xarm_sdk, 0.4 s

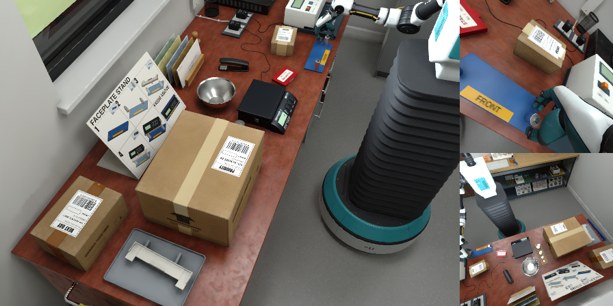R 430 -445 48, -33 4 -94, 93 -13 -33, 38, tips 15 20 125, 23 73 125, 7 74 126, -10 40 66, -22 39 59. Base. Camera 443 1312 1284, 17 -59 -79, -97 -26 -1
arm.set_servo_cartesian([430.1, -444.6, 48.5, -160.6, 0.1, 82.3])
arm.set_gripper_position(341)
arm.move_thumb(14.9, 20.0, 124.7)
arm.move_index(23.4, 73.3, 125.5)
arm.move_middle(6.5, 73.7, 125.8)
arm.move_ring(-9.8, 40.0, 66.0)
arm.move_little(-21.6, 39.4, 59.2)
base.move(0.0, 0.0, 0.0)

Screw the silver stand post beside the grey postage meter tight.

arm.set_servo_cartesian([429.9, -442.6, 48.1, -160.5, 0.6, 134.1])
arm.set_gripper_position(339)
arm.move_thumb(14.7, 20.2, 124.7)
arm.move_index(23.7, 74.0, 125.5)
arm.move_middle(6.5, 73.6, 125.8)
arm.move_ring(-9.8, 39.9, 65.9)
arm.move_little(-21.6, 39.5, 59.3)
